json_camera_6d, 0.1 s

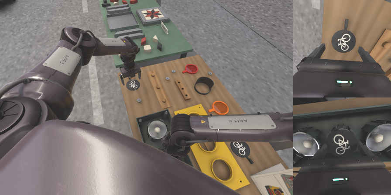R 100 266 596, 0 53 85, -29 -81 51, 99. L -104 -119 883, 0 53 85, 89 -39 24, 110. Base. Camera 744, 0 -53 -85
{"right": {"position": [0.100, 0.266, 0.596], "rotation": [-0.956, 0.249, -0.158, -0.295, -0.810, 0.508], "gripper": 0.099}, "left": {"position": [-0.104, -0.119, 0.883], "rotation": [-0.456, -0.755, 0.471, 0.890, -0.386, 0.244], "gripper": 0.110}, "base": [0.000, 0.000, 0.000]}

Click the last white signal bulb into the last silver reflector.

{"right": {"position": [0.100, 0.269, 0.601], "rotation": [-0.956, 0.248, -0.158, -0.295, -0.810, 0.507], "gripper": 0.093}, "left": {"position": [-0.104, -0.119, 0.884], "rotation": [-0.456, -0.756, 0.470, 0.890, -0.386, 0.243], "gripper": 0.110}, "base": [0.000, 0.000, 0.000]}
